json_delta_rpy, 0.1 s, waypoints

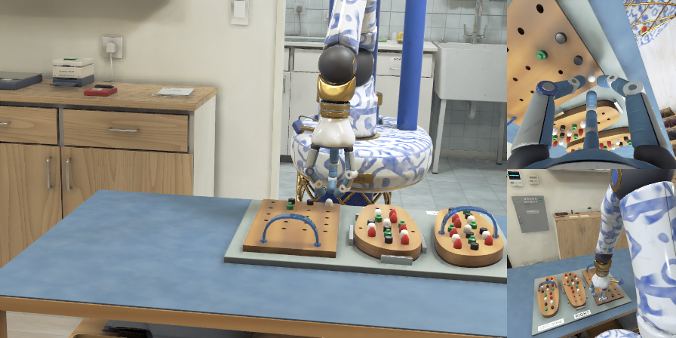R 406 -22 860, 1 0 -100, -44 90 -1, 21, tips 0 -19 146, 16 9 146, -16 9 147. Base. Camera 1938 19 1269, -96 -13 -24, -14 99 3

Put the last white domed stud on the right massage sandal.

{"arm": {"position": {"x": -0.1, "y": -0.7, "z": -21.8}, "thumb": {"thumb_x": 0.0, "thumb_y": 0.3, "thumb_z": 0.0}, "index": {"index_x": 0.6, "index_y": 0.7, "index_z": 0.0}, "middle": {"middle_x": 0.2, "middle_y": -0.2, "middle_z": 0.0}}, "base": {"forward": 0.1, "left": 0.4, "turn_left": 0.0}}
